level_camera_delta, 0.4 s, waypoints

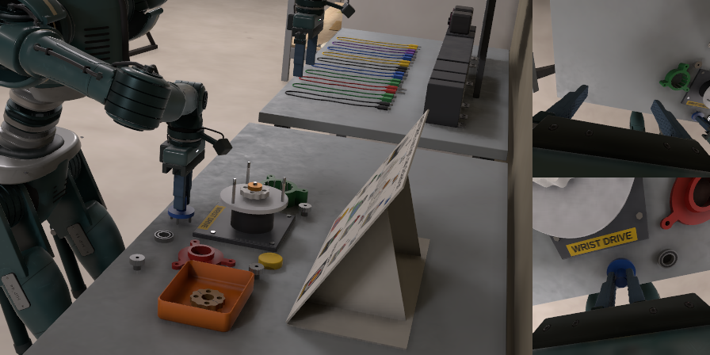R -111 677 1564, -1 100 0, -26 0 -96, 19. L 124 478 1923, 0 100 0, -27 0 -96, 110. Base. Camera 1540, 3 37 93, 100 -8 0

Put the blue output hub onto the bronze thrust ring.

R516377499500500500492 L500500500 B500500500
